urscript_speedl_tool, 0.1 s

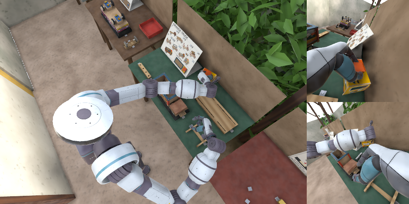R 164 1333 433, -68 64 35, 45 0 89, 20, tips 21 29 153, 23 86 155, 9 54 93. L 329 1420 882, 48 62 62, 79 1 -62, 22, tips 22 -30 153, 22 -88 155, 9 -56 78. Base. Camera 1574, -8 91 41, 100 9 0

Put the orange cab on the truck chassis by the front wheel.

speedl(in_tool([0.000, 0.000, 0.000, 0.00, 0.00, 0.00]), a=5) # right
rq_move(211) # right
set_thumb([0.000, 0.000, 0.000]) # right
set_index([0.000, 0.000, 0.000]) # right
set_middle([0.000, 0.000, 0.000]) # right
speedl(in_tool([0.170, 0.001, -0.138, -0.40, 0.01, 0.32]), a=5) # left
rq_move(240) # left
set_thumb([0.000, 0.000, 0.000]) # left
set_index([0.000, 0.000, 0.000]) # left
set_middle([0.000, 0.000, 0.000]) # left
set_base([0.000, 0.000, 0.00])
